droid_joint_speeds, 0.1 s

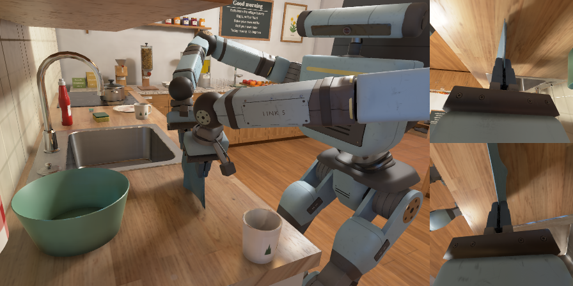R joints 109 25 -120 93 -62 51 -30, 633 -76 108, 4 34 -94, 99 -11 0, 3. L joints 100 29 -108 87 115 -63 134, 653 100 109, -4 -34 -94, 99 -11 0, 3. Torso joints 284. Camera 898 666 396, -42 -85 -33, -90 43 4

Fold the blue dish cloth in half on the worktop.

[0.18, 0.04, -0.29, 0.49, -0.66, -0.62, 0.52, 1.00, 0.10, 0.16, -0.18, 0.53, -0.60, 0.53, 0.47, 1.00, 0.001]
